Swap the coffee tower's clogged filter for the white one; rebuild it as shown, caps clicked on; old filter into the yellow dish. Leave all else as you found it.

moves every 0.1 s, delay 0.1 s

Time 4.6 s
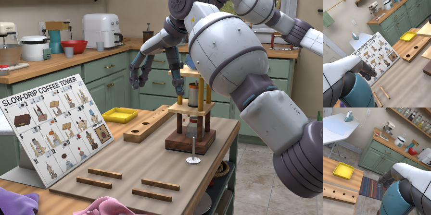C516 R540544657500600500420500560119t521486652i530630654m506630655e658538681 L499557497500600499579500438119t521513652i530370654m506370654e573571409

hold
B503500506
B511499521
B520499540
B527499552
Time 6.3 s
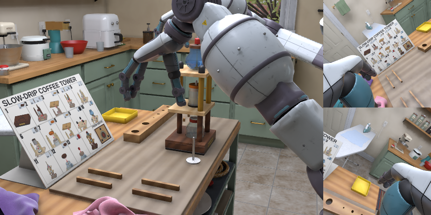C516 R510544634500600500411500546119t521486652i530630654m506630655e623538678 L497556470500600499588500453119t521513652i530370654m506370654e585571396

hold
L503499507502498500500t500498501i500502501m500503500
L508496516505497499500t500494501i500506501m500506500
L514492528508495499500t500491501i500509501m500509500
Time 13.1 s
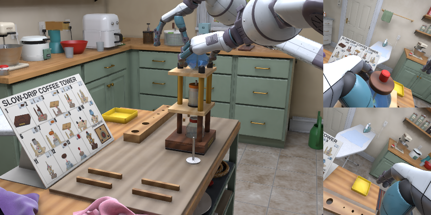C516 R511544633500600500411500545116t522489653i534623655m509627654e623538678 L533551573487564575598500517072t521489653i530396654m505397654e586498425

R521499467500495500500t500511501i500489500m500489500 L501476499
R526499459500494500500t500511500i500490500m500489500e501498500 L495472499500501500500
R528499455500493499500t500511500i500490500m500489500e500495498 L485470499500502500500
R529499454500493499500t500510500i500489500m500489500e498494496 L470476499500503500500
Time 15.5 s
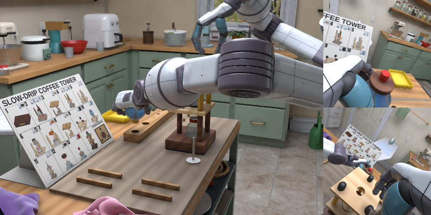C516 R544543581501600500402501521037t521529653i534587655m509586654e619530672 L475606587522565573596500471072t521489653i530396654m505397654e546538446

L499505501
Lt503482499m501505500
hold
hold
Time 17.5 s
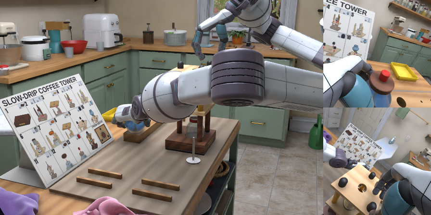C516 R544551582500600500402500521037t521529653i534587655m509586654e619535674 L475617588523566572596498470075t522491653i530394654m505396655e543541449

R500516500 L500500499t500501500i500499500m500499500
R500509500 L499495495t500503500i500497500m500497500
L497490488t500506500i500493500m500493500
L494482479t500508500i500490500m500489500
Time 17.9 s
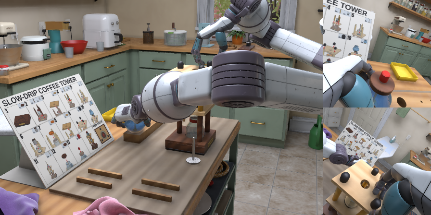C516 R544555582499600500402499521037t521529653i534586655m509586654e619537675 L475616587523566572596498470079t522493653i530392654m505393655e543541448

R500502499 L492477473i500493500m501490499
L490474470t500503500i500497500m500495500
L491475472m500499500
L493480478m500501500
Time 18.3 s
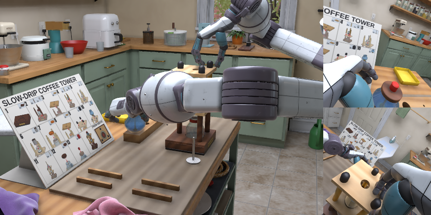C516 R544555582499600500402499521037t521529653i533586655m509586654e619538675 L471605574523566572596498471095t522500653i530384654m506383654e549548435

R500501500 L495487486m500501500
L497494494m500501500
hold
hold
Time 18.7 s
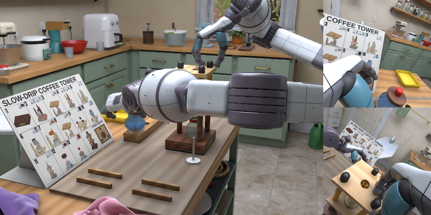C516 R544555582499600500402499521037t521529653i533587655m509586654e619538675 L470602571523566572595498470095t522500653i530384654m506384654e550549433

L500500500
Ri501500500
Lt521488502i500490498m500496500
Lt554460495i502473492m500482500
Lt569428475i505452477m500456494
Lt549407451i507450468m501436475
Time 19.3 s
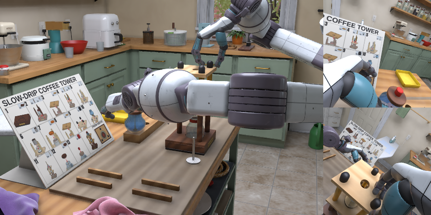C516 R544555582499600500402499521037t521529653i534586655m509586654e619538675 L470602571523566572595498470088t559478654i531366650m506373655e550549432

Lt500407442i505468476m501448473
Ri500501500 Lt479438459i503485486
Lt479471481i501495495m500490490
Ri499501500 Lt489491494
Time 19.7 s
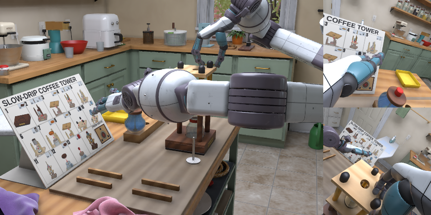C516 R544555582499600500402499521037t521529653i534587654m509586654e619538675 L470602571523566572596498470036t577374592i537324621m506312628e550549432

Rt500501500i500499500m500498500 L501499500t495498500
Rt500504500i500496500m500495500 L506495497499502501500i500500499
L512488494497504502500t499500501
Rt500504500i500496500m500495500 L522479489494507504500
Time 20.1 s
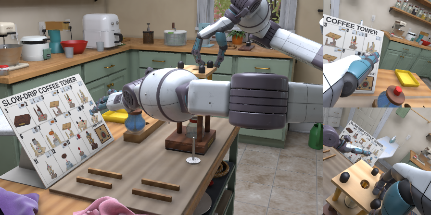C516 R544555582499600500402499521031t521532653i534584654m509582654e619538675 L472599569524567570595499468035t572372592i537323620m506311626e552548431

Rt500503500i500495500m500495500 L531471486491510506500
Rt500503500m500495500 L537466483490512507500
Rt500498500i500495500m500495500 L539465482489514506500
Ri500495500m500495500 L539465482489514506500
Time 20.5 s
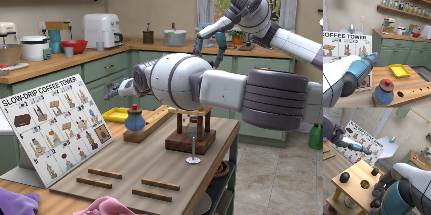C516 R544555582499600500402499521024t521534653i534581655m509577654e619538675 L485589563527576559590503456035t573372592i538323619m506311626e557546425

Ri500495500m500495500 L539465482489514506500
Ri500494500m500495500 L540465482489514506500e512496488
Ri500494500m500495500 L540464482489514506500
Ri500494500m500495500 L540465482489514506500
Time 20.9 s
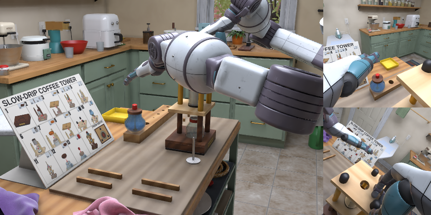C516 R544555582499600500402499521022t521531653i534575655m509570655e619538675 L503573554528588539578503437035t573372592i538323619m506311626e564543417

Ri499493499m500495500 L540465483488514506500
Ri499493499m500495500 L540465483488514506500
Ri499493499m500499499 L541465483489514506500
Ri500495500 L540466483489514506500
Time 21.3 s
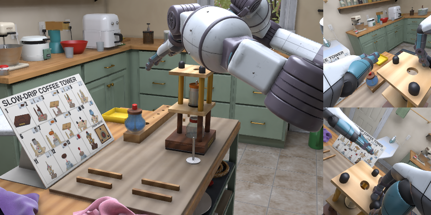C516 R544555582499600500402499521017t521531653i534569655m509566655e619538675 L517561547525594522566500425035t573372592i538323619m506311626e568540415

Rt500508499i500499499m500497499 L540468484488514507500e505486501
Rt501519496i499494497m500492497 L538473488488514507500e502485505
Rt502528492i497490495m499488494 L537479493488514506500
Rt503528491i497487494m498487493 L541487498489513505500
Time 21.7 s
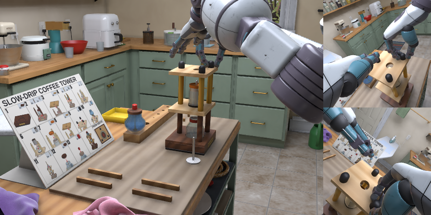C516 R544555582499600500402499521012t522534653i534568654m509565654e619538675 L535548540516599500549493413035t573372592i538323619m506311626e571533415

Rt503528492i497486495m498486493 L545495503490512505500
Rm499486493 L544508509491511505500
Ri497486495 L538519513491510504500
R500501500t502527491 L524527511494506502500
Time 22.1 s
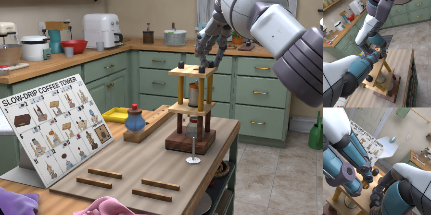C516 R545555582499600500402499521011t523535653i534568655m510565654e619538675 L552550542506599485535484408035t573372592i538323619m506311626e571527418

R499500500 L510529505
L501526499e497515494
L500523496
L501520497
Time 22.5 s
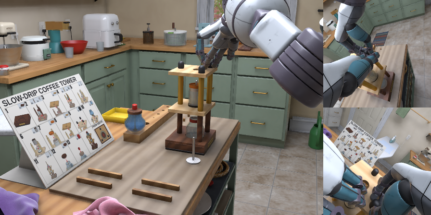C516 R544555582499600500402499521011t523535653i535568655m510565655e619537675 L555560543505599485534484407037t573372592i538323619m506307621e570530416

L501520498m500502503
L500516500m500506508
L498512500i500501501m500509512
Lm501511514
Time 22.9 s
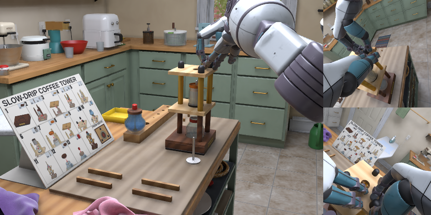C516 R544555582499600501402499521011t523535653i535568655m510565655e619538675 L555563542503599490534489407039t573372592i538322618m506303616e572535413

Li500502502m501512515
Li499502503m501512515
Li499502503m501513516
L499509500492500496500i499502503m501514517
Li499501502m501512515
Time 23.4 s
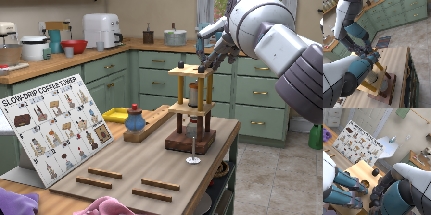C516 R545555582499600500402499521011t523535653i535568655m510565655e619537675 L555563543502600491534490407038t573372592i538323620m506305618e572535413

Lm501513516
R499498499m497485492 Li499500500m501516518
R499495499 Lm501518519
R500494499 Lm501518519
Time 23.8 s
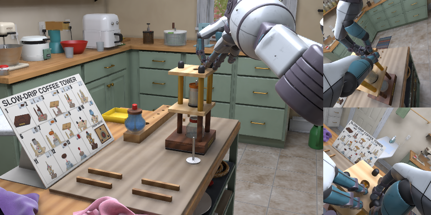C516 R544554582499600500402499521011t522535653i534568655m509565655e619537675 L555563543502600491534491406037t573372592i538324621m506306620e572536412

R500493500 Lm501519519
R499497500 Li499500499m501518519
R499498500 Lm501519520
R499498500 Li499499499m501519520
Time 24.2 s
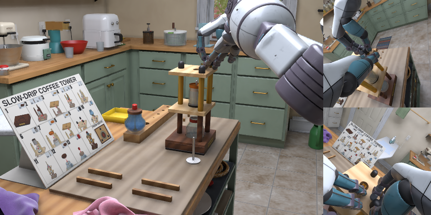C516 R545552582499600500402499521011t522535653i534568655m508565654e619536675 L555563543502600491534491406036t573372592i537324620m506307621e572535413

R499498500 Li499500500m501521521
R499498500 Li500499500
R498497501 Li501500500m501522522
R498495501 Lm501523522
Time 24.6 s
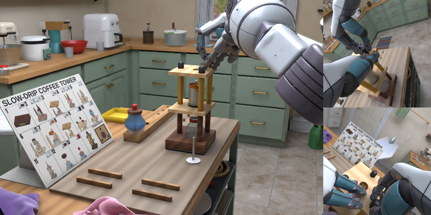C516 R545551582500600500402500521011t522535653i534568655m508564654e619536674 L555563543502600492534492406037t573372592i537322619m506307622e572535413

R498495500 Lm501524523
R499497500 Lm501525523
R499499500 Lm501525523
Lm501526523
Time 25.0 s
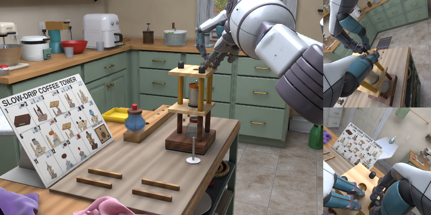C516 R545549582500600500402500521011t522535653i534568655m508564654e619535674 L555562543501600492534492406036t573372592i538323619m506309623e572535413

Lm502526523
hold
Rt501526492i496485494 Lm502525523
R498501500 Lm501525523
R497501500 Lm501526523
